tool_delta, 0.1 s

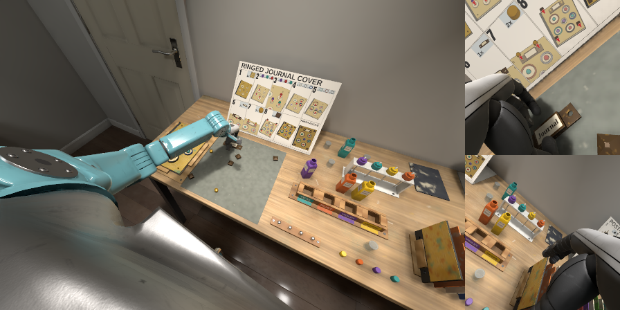R 446 369 40, 0 100 0, 56 0 83, 96, tips 15 -12 123, 21 106 124, 4 106 125. L 0 587 542, 0 100 -1, -38 0 -92, 22, tips 16 -21 106, 17 -72 107, 6 -44 75. Base. Head 34 51. Camera 598, 0 78 63, 100 0 0

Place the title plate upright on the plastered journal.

R500500500500500500500 L499500513500500500501t500500500i500500500m500500500
